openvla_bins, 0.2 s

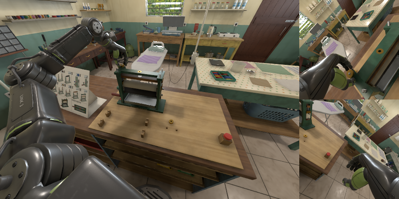R 450 112 149, 0 74 67, 26 -64 72, 34, tips 15 22 125, 21 72 125, 4 71 125, -12 72 121, -27 74 109. L -169 -214 611, 0 74 67, -59 54 -60, 30, tips 15 -25 125, 23 -69 125, 6 -69 125, -10 -40 66, -21 -40 60. Base. Head 30 42. Camera 527, 0 -74 -67

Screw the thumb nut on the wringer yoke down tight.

128 128 128 128 128 128 90 128 128 128 128 128 128 128 128 128 128 128 128 128 128 128 127 128 128 128 91 95 84 128 128 128 128 127 128 128 128 128 128 128 128 128 128 128 128 128 128 128 128
